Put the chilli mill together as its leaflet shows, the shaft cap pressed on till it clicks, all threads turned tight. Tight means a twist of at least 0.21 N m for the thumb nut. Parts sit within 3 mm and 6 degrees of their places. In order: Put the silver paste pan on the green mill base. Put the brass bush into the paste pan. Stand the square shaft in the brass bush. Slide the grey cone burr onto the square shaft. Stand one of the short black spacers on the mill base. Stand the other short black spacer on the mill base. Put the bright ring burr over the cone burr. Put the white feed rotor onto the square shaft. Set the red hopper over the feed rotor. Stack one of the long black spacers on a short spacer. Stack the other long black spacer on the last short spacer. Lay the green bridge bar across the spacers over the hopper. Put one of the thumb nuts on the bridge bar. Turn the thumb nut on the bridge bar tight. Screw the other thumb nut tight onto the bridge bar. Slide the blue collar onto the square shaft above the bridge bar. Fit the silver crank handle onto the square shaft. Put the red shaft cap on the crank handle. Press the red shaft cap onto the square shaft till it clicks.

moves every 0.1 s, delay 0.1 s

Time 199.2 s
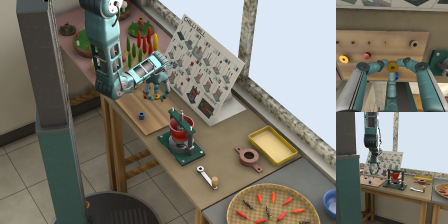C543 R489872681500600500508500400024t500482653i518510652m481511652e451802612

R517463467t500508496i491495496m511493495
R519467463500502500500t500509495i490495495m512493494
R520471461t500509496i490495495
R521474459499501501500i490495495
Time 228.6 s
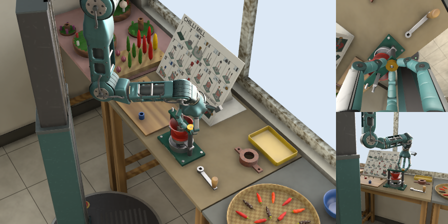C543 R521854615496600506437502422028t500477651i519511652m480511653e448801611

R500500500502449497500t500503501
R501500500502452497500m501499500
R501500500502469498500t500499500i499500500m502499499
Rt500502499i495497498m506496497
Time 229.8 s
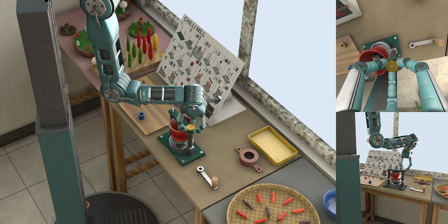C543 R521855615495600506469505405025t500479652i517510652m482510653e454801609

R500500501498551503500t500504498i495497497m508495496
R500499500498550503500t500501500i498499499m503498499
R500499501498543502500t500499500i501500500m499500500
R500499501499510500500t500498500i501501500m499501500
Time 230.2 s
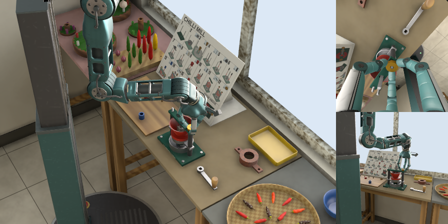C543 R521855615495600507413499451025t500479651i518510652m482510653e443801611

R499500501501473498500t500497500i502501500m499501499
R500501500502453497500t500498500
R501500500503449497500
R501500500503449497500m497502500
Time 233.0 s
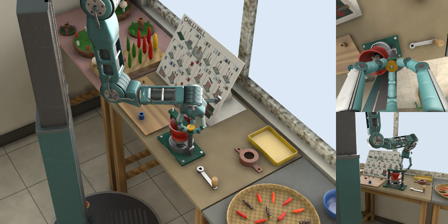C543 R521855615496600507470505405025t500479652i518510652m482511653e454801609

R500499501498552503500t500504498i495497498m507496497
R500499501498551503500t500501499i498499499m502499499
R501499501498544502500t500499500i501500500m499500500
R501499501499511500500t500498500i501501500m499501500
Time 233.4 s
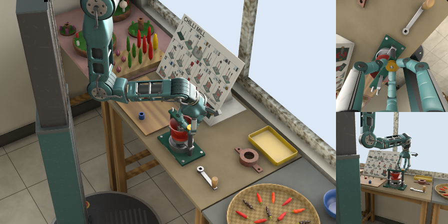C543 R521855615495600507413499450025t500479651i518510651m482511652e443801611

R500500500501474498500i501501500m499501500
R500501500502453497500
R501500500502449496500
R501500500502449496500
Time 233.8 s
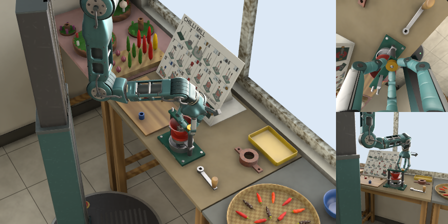C543 R521855616495600507424501435029t500477652i520512652m480511653e445801611

R501500500502449497500t500500501i499499501m503498500
R501500500502449497500t500503501i497498501m504498500
R500500500502452497500i501501501
R500500500502469498500t500499500i499499499m502499499
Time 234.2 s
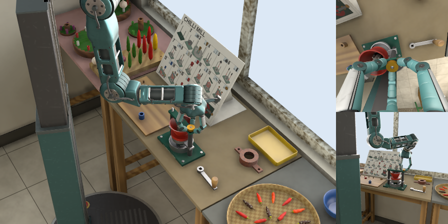C543 R521855616496600506488506401028t500477652i520511653m481511653e457801609

Rt500502498i495497497m506497497
Rt500505497i490494495m510494495
Rt500508497i489493495m512493494
Rt500504499i493496497m508495496
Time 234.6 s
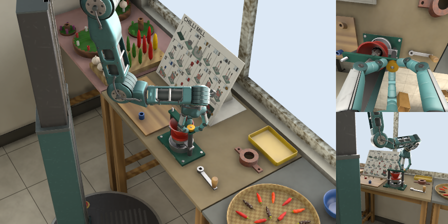C543 R521855616496600507515508401025t500479651i518510652m482511653e461801608

hold
R501499499
hold
Ri493496497m509495496
Rt500505498i491495496m510494495
Rt500506498i490495496m511494495
Rt500506497m511493494
R501499499499511501500
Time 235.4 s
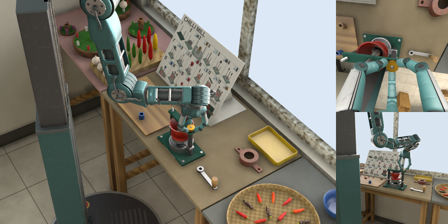C543 R521855616496600507515508401024t500480652i518510652m482510652e461801608

R501499499498530502500
R501499499498545503500
R500499499498551503500
R500499499498551503500
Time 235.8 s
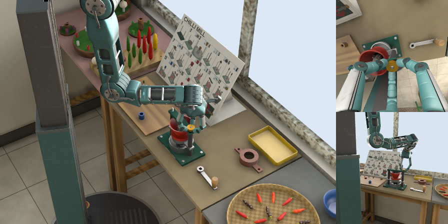C543 R521855616495600507460504408024t500480651i517510652m482510652e452801610

R500499499498551503500
R500499499498551503500t500503499i495497498m506497498
R499499500497551503500t500499500i499500500m501500500
R499499500498529501500i501500500m499500500
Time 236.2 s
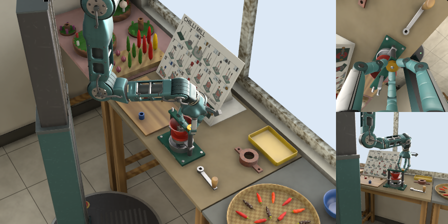C543 R521855615495600507413499451025t500480651i518510652m482511653e444801611

R499499500501490499500t500498500i501501500m499501499
R500500500502460498500i501501499
R501501500502450497500
R501500500502449497500
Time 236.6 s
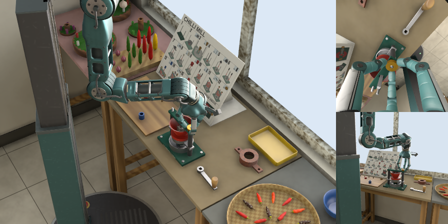C543 R521855615496600506424501435029t500477651i519511652m480511652e444801611

R500500500503449497500t500501500
R500500500503449497500t500502501i497498501m503498500
R500500500502449497500t500498501
R501499500501471498500m499500500
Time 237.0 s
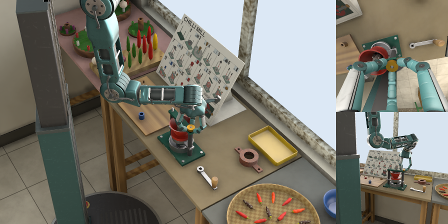C543 R521855615496600507488506401027t500478652i519511652m481511653e455801609

R501500500500510501500t500501499i498499498m503498498
R500500500499540503500t500506498i494496496m507496496
R499500501498550503500t500509497i491495495m512493495
R499499501498552503500
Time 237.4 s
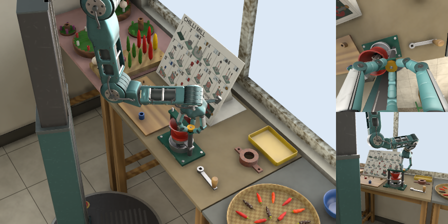C543 R521855615496600507461504408025t500479651i517510651m481511652e453801610

R499499501498552503500
R500500501498552503500t500503499i496498498m505497498
R500499501497551503500t500500499i501500500m499500500
R500499502498529501500t500499500m499501500
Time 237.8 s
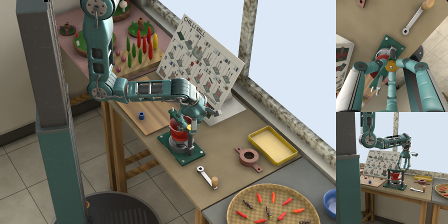C543 R521855615495600507409498459025t500478651i517510651m481511653e442801611

R501500502500490498500t500499500i501501500m499501499
R501500500502462497500t500499500
R501500500502451497500
R501500500502449497500
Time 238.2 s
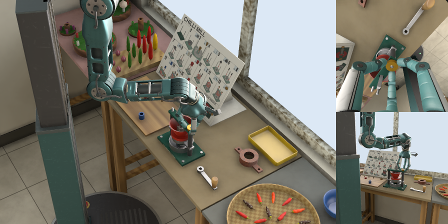C543 R521855615496600507424501435028t500477651i519511652m480511652e444801611

R501500500502449497500
R501500500503449496500t500502501i501501501m503499501
R500500500503449496500
Rt500503501
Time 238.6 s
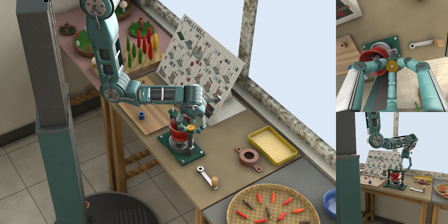C543 R521855616497600507488506401028t500478652i520511652m480511652e455801609

R501500500499510502500t500500499i498499499m502499499
R500500500498540504500t500503498i494496497m506497497
R499500500498551503500t500505497i491495496m509495495
R499500500498551503500t500506498i491495496
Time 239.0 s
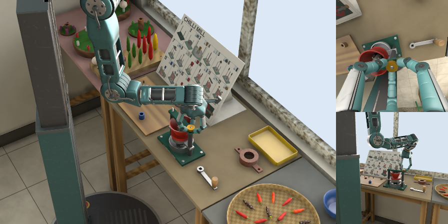C543 R521855615495600507469505405026t500479651i518511652m481511652e456801609

R500499500498551503500t500506498i491495496m510494495
R500499501497551503500t500503499i496498498m505497498
R500499501497551503500t500499500i501500500m500500501
R500499501499529501500t500498500i501501500m499501500
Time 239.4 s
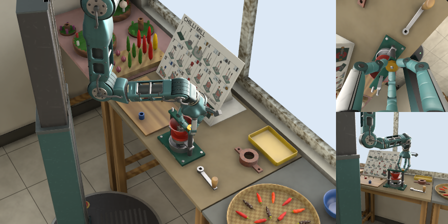C543 R521855615495600507413499450025t500480651i518510651m482511652e444801611

R500499500500490498500t500498500i501501500m499501500
R500500500501461497500
R501501500502451497500
R501501500502449497500
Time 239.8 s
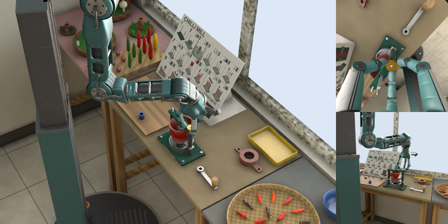C543 R521855616496600506424501435029t500477651i520511652m480511653e444801611

R501500499502449496500m499501500
R500500499502449496500t500502501i497498501m501500500
R500500500502449497500i501501501
R500500500502460498500t500500501
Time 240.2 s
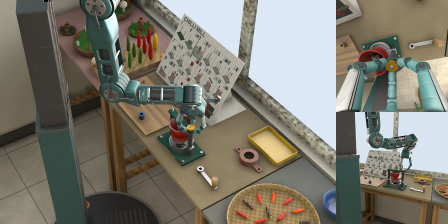C543 R521855615497600506488506401028t500478652i519511652m480512653e455801609

R500500500501480500500t500501499i497499498m504498498
Rt500504497i492496496m509495496
R500499500500500500500t500503498i494497497m507496497
Rt500502499i497498499m505497498
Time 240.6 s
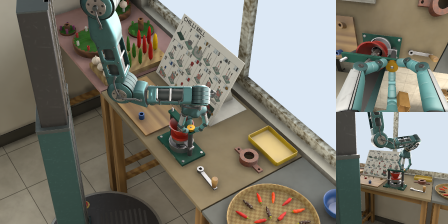C543 R521855615496600507515507401025t500479651i518510651m481511652e462801608

Ri496497498m506497497
Rt500503499i494497498m507496497
R501499500500503500500
R501500500499520501500
R500499500498539503500
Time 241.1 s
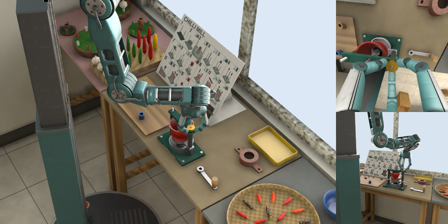C543 R521855615496600507514507401025t500479651i518510651m481511652e461801608

R500499500498549503500
R500499500498551503500
R500499500498551503500m508495496
R500499500498551503500t500502499i496498498m505497497
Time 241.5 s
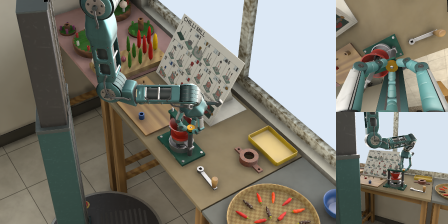C543 R521855615496600506452504412025t500479651i517510652m481511652e451802610

R500499500498551503500t500501499i499499499m502499499
R501499500498544502500t500499500i501500500m499500500
R501499500500510500500t500499500i501501500m499501500
R500500500501473498500t500499500
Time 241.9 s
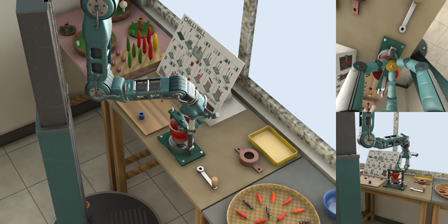C543 R521855615496600507406498465027t500478651i518511652m481511652e442801611

R500501500502453497500t500499500
R501501501502449497500
R501500501502449497500t500501500
R500499500502449497500t500500501i499499500m502499500
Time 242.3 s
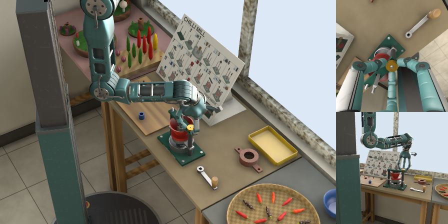C543 R521855615496600506437502422029t500477651i519511652m480512652e448801611

R500499499503449497500t500502501i497498501m504498500
R501500500503455497500t500503501
R501500500501490500500t500500499i499500500m501499500
R500500500499528502500t500503498i495497497m505497497
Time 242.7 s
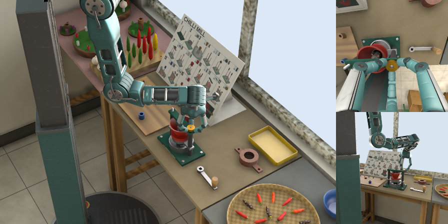C543 R521855615496600507503507400026t500478652i519511653m481511653e460801608

R499500500498547503500t500504498i494496496m508495496
R499500501498551503500t500505498m509495495
R499500501498552504500t500505498i494496497m509495496
R500500501498551503500i495497498m507496497
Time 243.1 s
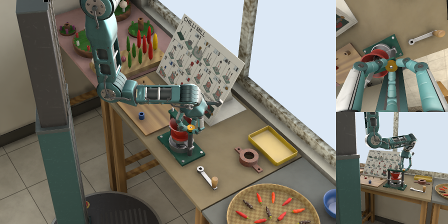C543 R521855615496600507444503417025t500479651i517510652m482511652e448802611

R500499501497551503500t500501499i498499499m502499499
R500499502498545502500t500499500i501500500m499500500
R500499501500511500500t500498500i501501500m499501500
R501500500501473498500i501501500m499501500
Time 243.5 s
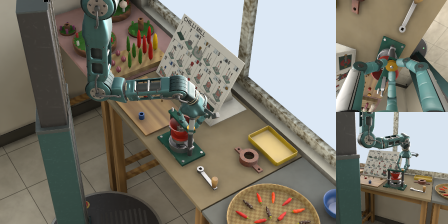C543 R521855615495600507407498464026t500479651i518510652m481511652e442801611

R501501500501453497500t500499500
R501500500502450496500t500499500
R501500500503449496500
R501500500503449496500t500500501i498499500m502499500
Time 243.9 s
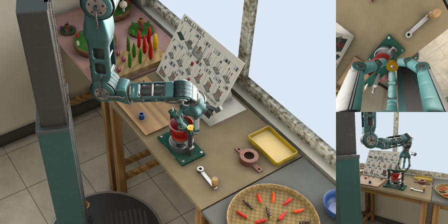C543 R521855616496600506437502422029t500477651i520511652m480512652e448801611

R501500500502449497500t500502501i497498500m504498500
R501500500502456497500t500503501i501500500m500500501
R500500500500490500500t500504500m499500500
R500500500499528502500t500501499i497498499m504498498
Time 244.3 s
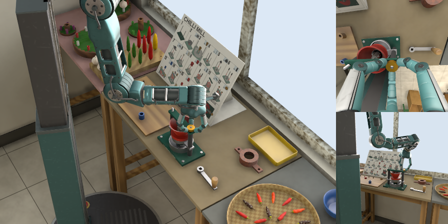C543 R521855616496600507503507400027t500478652i518511652m481511653e460801608

R499500500498548504500t500504498i492495497m509495496
R499499500498551504500t500506497i488493495m513493494
R500499500498551503500t500507497
R500499501498551502500t500505498i493496497m508495497
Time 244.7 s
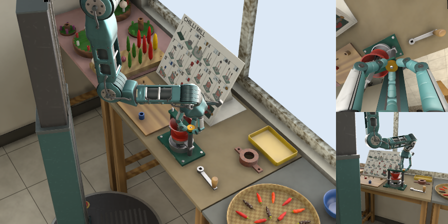C543 R521855615495600507452503412024t500479652i517510652m482510652e451802610

R500499501497551503500t500502499i498499499m502499499
R501499501498544502500t500499500i501501500m499501500
R501500501499510500500t500499500i502501500m498501500
R500500500501473498500t500498500i502501500m498501500
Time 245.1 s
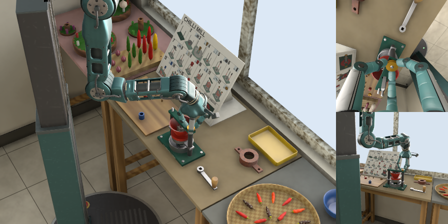C543 R521855615495600507407498464026t500479652i518510652m481511653e442801611

R500500499502454497500t500498500
R501500500502450496500
R501500501502449496500i501501500m499501500
R501500500503449497500t500502501i498499501m503498500
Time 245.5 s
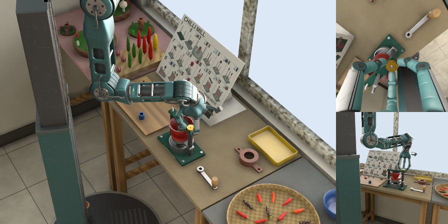C543 R521855615496600506437502422030t500476652i520512652m479512653e448801611

R500500499503449497500t500504501i496498501m504497500
R500500500502452497500i496498500
R501500500501469498500t500501499i497498498m503498498
Rt500504497i493496496m507496496
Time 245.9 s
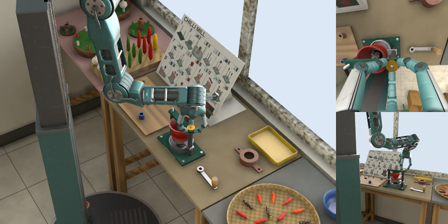C543 R521855615497600507505507400027t500479653i519511654m481511653e460801608

R500500500m508495495
Rt500506498i493496497m509495496
hold
hold
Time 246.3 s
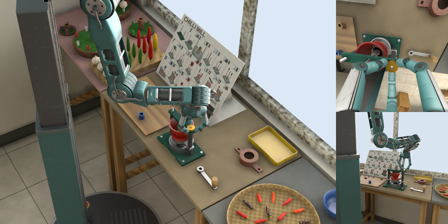C543 R521855616496600507515507401024t500480652i517510652m482511652e462801608

hold
R499499500
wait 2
R499499500499520502500
R499499500498541503500
R499499500498550503500
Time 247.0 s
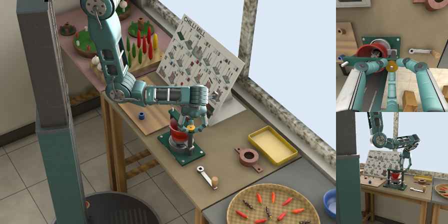C543 R521855615496600506496506400024t500480652i517510652m482511652e460801608

R499499501498551503500t500506498i492496497m510494496
R500500501498552503500t500508496i491495496m510493495
R500500500498551503500t500506498i492496497m507495497
R500500499498551503500t500502499i497498499m502499499
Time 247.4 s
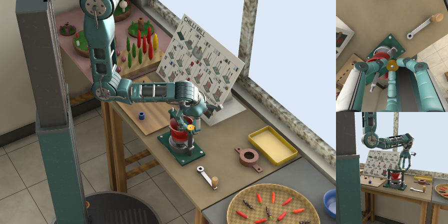C543 R521855616495600507430501429024t500480652i518510653m483510652e448801611

R499500499498545502500t500499500i500500499m499501500
R499500501499511500500t500498501i501501500m499501500
R500500501501473498500t500497500i502501500m499501500
R501501500502453497500t500498500i502501500m498501500
